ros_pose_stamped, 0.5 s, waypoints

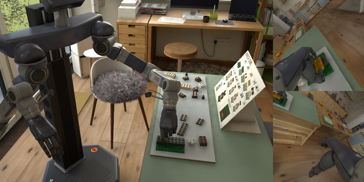R 335 -329 895, 0 0 -100, 100 1 0, 96, tips 15 -12 123, 21 106 124, 4 106 125, -13 107 122, -28 104 102. L 579 87 802, 0 1 -100, -51 86 1, 27, tips 16 -18 107, 17 -75 108, 6 -45 63, -10 -43 56, -22 -42 51. Base. Camera 1083 -692 1601, -56 65 -51, 76 65 0
right_pose: {position: {x: 0.3347, y: -0.3292, z: 0.8945}, orientation: {x: -0.704, y: -0.710, z: 0.001, w: 0.000}}
right_gripper: {position: 0.0960}
right_thumb: {thumb_x: 0.0150, thumb_y: -0.0120, thumb_z: 0.1231}
right_index: {index_x: 0.0211, index_y: 0.1056, index_z: 0.1242}
right_middle: {middle_x: 0.0040, middle_y: 0.1063, middle_z: 0.1253}
right_ring: {ring_x: -0.0125, ring_y: 0.1067, ring_z: 0.1216}
right_little: {little_x: -0.0281, little_y: 0.1044, little_z: 0.1022}
left_pose: {position: {x: 0.5786, y: 0.0868, z: 0.8024}, orientation: {x: -0.266, y: 0.964, z: 0.004, w: 0.001}}
left_gripper: {position: 0.0267}
left_thumb: {thumb_x: 0.0164, thumb_y: -0.0182, thumb_z: 0.1068}
left_index: {index_x: 0.0167, index_y: -0.0753, index_z: 0.1075}
left_middle: {middle_x: 0.0063, middle_y: -0.0445, middle_z: 0.0631}
left_ring: {ring_x: -0.0101, ring_y: -0.0433, ring_z: 0.0558}
left_little: {little_x: -0.0220, little_y: -0.0421, little_z: 0.0511}
base: {forward: 0.0000, left: 0.0000, turn_left: 0.000}

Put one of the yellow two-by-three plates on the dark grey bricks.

right_pose: {position: {x: 0.3348, y: -0.3292, z: 0.8945}, orientation: {x: -0.704, y: -0.710, z: 0.001, w: 0.000}}
left_pose: {position: {x: 0.5782, y: 0.0859, z: 0.7996}, orientation: {x: -0.266, y: 0.964, z: 0.004, w: 0.001}}
left_gripper: {position: 0.0112}
left_thumb: {thumb_x: 0.0161, thumb_y: -0.0221, thumb_z: 0.1057}
left_index: {index_x: 0.0170, index_y: -0.0707, index_z: 0.1061}
left_middle: {middle_x: 0.0063, middle_y: -0.0446, middle_z: 0.0630}
left_ring: {ring_x: -0.0102, ring_y: -0.0436, ring_z: 0.0556}
left_little: {little_x: -0.0216, little_y: -0.0421, little_z: 0.0512}
base: {forward: 0.0000, left: 0.0001, turn_left: 0.000}
